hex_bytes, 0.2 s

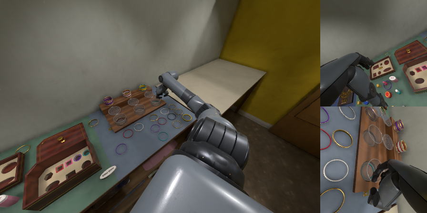R 24 548 704, 24 92 32, -97 25 1, 5, tips 17 31 108, 25 61 109, 6 43 75, -13 40 67. L -554 247 -18, 0 100 0, 81 0 -59, 96, tips 17 13 122, 29 -106 123, 6 -107 125, -18 -107 121. Base. Head -54 43. Camera 630, 0 68 73, 100 0 0

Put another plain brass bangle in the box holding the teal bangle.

8986428A372B9368E6F2B800800800800800800800800800800800800800800800800800800000800800800800800800800800800800800800800800800800800
